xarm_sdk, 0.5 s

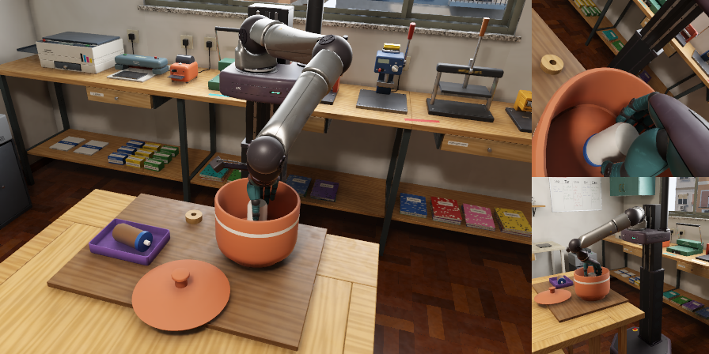R 507 134 144, 0 1 -100, -96 -28 0, 54, tips 15 13 124, 21 81 125, 4 81 125, -13 82 122, -27 83 109. Base. Camera 1334 357 717, -85 -21 -49, -26 97 4
arm.set_servo_cartesian([507.5, 133.7, 144.3, -179.8, 0.4, -73.6])
arm.set_gripper_position(475)
arm.move_thumb(15.4, 12.5, 124.5)
arm.move_index(20.9, 81.1, 125.3)
arm.move_middle(4.0, 81.3, 125.5)
arm.move_ring(-12.6, 81.6, 121.9)
arm.move_little(-27.2, 83.5, 109.3)
base.move(0.0, 0.0, 0.0)

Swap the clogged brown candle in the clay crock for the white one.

arm.set_servo_cartesian([509.5, 137.4, 144.4, -179.9, -0.1, -3.3])
arm.set_gripper_position(472)
arm.move_thumb(15.3, 12.2, 124.5)
arm.move_index(20.6, 81.1, 125.3)
arm.move_middle(4.0, 81.7, 125.3)
arm.move_ring(-12.6, 81.7, 121.9)
arm.move_little(-27.1, 82.8, 109.2)
base.move(0.0, -0.1, 0.0)
